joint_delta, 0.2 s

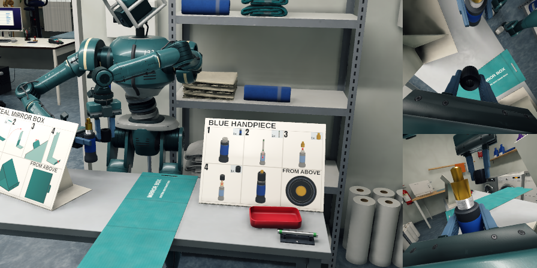R joints 33 58 -68 110 14 21 -143, 433 -82 147, 43 90 0, 90 -43 0, 42. L joints 107 5 -113 67 -65 78 92, 527 1 209, -1 0 -100, -59 81 0, 38. Torso joints 467. Base. Camera 2028 553 745, -94 -13 -32, -14 99 1

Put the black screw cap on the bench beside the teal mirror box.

R501501500501500499500490 L443502477476469458468462 B500500500
